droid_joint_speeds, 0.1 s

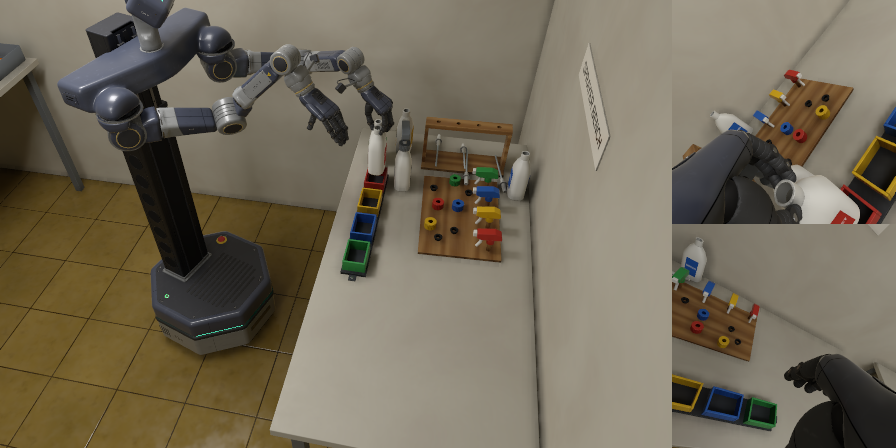R joints -52 85 30 60 -53 -98 11, 575 86 383, 0 0 -100, 100 0 0, 96, tips 15 -12 123, 21 106 124, 4 106 125, -13 107 122, -28 104 102. L joints 54 77 -63 77 62 -75 11, 611 341 249, 0 0 -100, -100 7 0, 20, tips 15 -30 124, 24 -65 126, 6 -65 125, -10 -43 56, -22 -42 51. Torso joints 538. Base. Camera 1277 -1037 1331, -37 60 -71, 87 50 -3

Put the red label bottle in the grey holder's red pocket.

[0.00, 0.00, 0.00, 0.00, 0.00, 0.00, 0.00, 0.00, 0.000, 0.000, 0.000, 0.000, 0.000, 0.000, 0.000, 0.000, 0.000, 0.000, 0.000, 0.000, 0.000, 0.000, 0.000, 0.06, -0.12, -0.01, 0.07, -0.07, 0.08, 0.09, 0.95, 0.000, 0.000, 0.000, 0.000, 0.000, 0.000, 0.000, 0.000, 0.000, 0.000, 0.000, 0.000, 0.000, 0.000, 0.000, 0.000, 0.000, 0.000, 0.00]
